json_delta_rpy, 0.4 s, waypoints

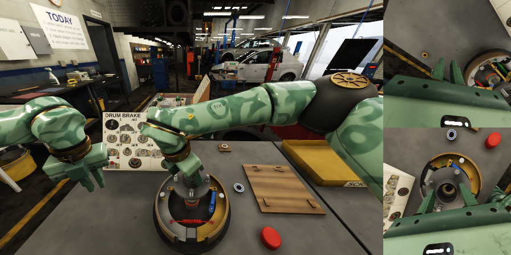R 424 0 1069, 20 -28 -94, -80 -60 0, 57. L 388 273 1069, 1 0 -100, 47 -89 1, 16. Base. Head 0 31. Camera 159 1 1395, 86 0 -51, 0 -100 0

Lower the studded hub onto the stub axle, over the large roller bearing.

{"right": {"position": {"x": 0.5, "y": -0.1, "z": -10.8}, "rotation": {"roll": -0.1, "pitch": -0.1, "yaw": 0.0}, "grip": 0.44}, "left": {"position": {"x": -0.8, "y": -0.3, "z": 0.4}}, "base": {"forward": -0.1, "left": 0.2, "turn_left": 0.0}}
